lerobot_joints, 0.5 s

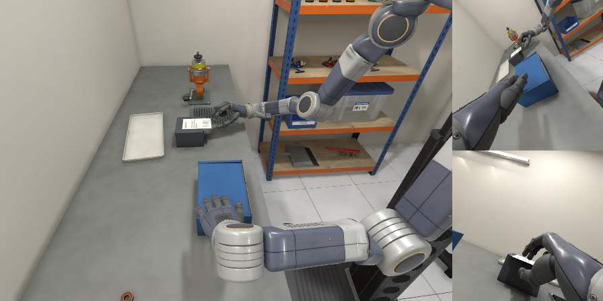R joints 23 29 52 37 74 -89 -109, 552 -355 78, 73 51 -45, 49 6 87, 24, tips 15 27 125, 24 66 125, 6 67 126, -10 40 66, -22 39 59. L joints 20 28 -4 74 48 -99 -82, 499 189 94, 4 -13 -99, -25 96 -14, 30, tips 55 -104 74, 26 -143 97, 4 -153 102, -17 -145 97, -40 -123 85. Torso joints 657. Base. Camera 494 525 616, 2 -79 -61, -100 -3 1
{"right_j1.pos": 23.4, "right_j2.pos": 29.5, "right_j3.pos": 52.3, "right_j4.pos": 37.0, "right_j5.pos": 74.4, "right_j6.pos": -89.3, "right_j7.pos": -109.5, "right_grip.pos": 25, "right_thumb_x.pos": 15.3, "right_thumb_y.pos": 27.5, "right_thumb_z.pos": 124.7, "right_index_x.pos": 23.5, "right_index_y.pos": 66.2, "right_index_z.pos": 125.1, "right_middle_x.pos": 6.1, "right_middle_y.pos": 66.6, "right_middle_z.pos": 125.7, "right_ring_x.pos": -10.0, "right_ring_y.pos": 40.1, "right_ring_z.pos": 65.8, "right_little_x.pos": -21.6, "right_little_y.pos": 38.7, "right_little_z.pos": 59.1, "left_j1.pos": 19.6, "left_j2.pos": 27.9, "left_j3.pos": -4.2, "left_j4.pos": 74.1, "left_j5.pos": 47.7, "left_j6.pos": -98.7, "left_j7.pos": -81.9, "left_grip.pos": 31, "left_thumb_x.pos": 55.3, "left_thumb_y.pos": -103.6, "left_thumb_z.pos": 74.1, "left_index_x.pos": 26.5, "left_index_y.pos": -143.1, "left_index_z.pos": 97.1, "left_middle_x.pos": 4.4, "left_middle_y.pos": -153.2, "left_middle_z.pos": 101.8, "left_ring_x.pos": -17.5, "left_ring_y.pos": -144.6, "left_ring_z.pos": 97.1, "left_little_x.pos": -39.8, "left_little_y.pos": -122.7, "left_little_z.pos": 84.6, "t1.pos": 656.6, "forward.pos": 0.0, "left.pos": 0.0, "turn_left.pos": 0.0}

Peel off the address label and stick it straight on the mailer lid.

{"right_j1.pos": 25.7, "right_j2.pos": 34.5, "right_j3.pos": 50.7, "right_j4.pos": 28.8, "right_j5.pos": 72.2, "right_j6.pos": -86.1, "right_j7.pos": -112.7, "right_grip.pos": 25, "right_thumb_x.pos": 15.4, "right_thumb_y.pos": 27.2, "right_thumb_z.pos": 124.7, "right_index_x.pos": 23.5, "right_index_y.pos": 66.0, "right_index_z.pos": 125.5, "right_middle_x.pos": 6.1, "right_middle_y.pos": 66.7, "right_middle_z.pos": 125.7, "right_ring_x.pos": -10.0, "right_ring_y.pos": 40.1, "right_ring_z.pos": 66.0, "right_little_x.pos": -21.2, "right_little_y.pos": 38.7, "right_little_z.pos": 58.2, "left_j1.pos": 19.6, "left_j2.pos": 27.9, "left_j3.pos": -4.1, "left_j4.pos": 74.3, "left_j5.pos": 47.7, "left_j6.pos": -98.8, "left_j7.pos": -81.9, "left_grip.pos": 31, "left_thumb_x.pos": 56.0, "left_thumb_y.pos": -103.5, "left_thumb_z.pos": 74.2, "left_index_x.pos": 26.9, "left_index_y.pos": -143.4, "left_index_z.pos": 97.2, "left_middle_x.pos": 4.2, "left_middle_y.pos": -152.8, "left_middle_z.pos": 101.9, "left_ring_x.pos": -17.5, "left_ring_y.pos": -144.6, "left_ring_z.pos": 97.1, "left_little_x.pos": -40.2, "left_little_y.pos": -122.9, "left_little_z.pos": 85.2, "t1.pos": 656.6, "forward.pos": 0.1, "left.pos": 0.0, "turn_left.pos": 0.0}
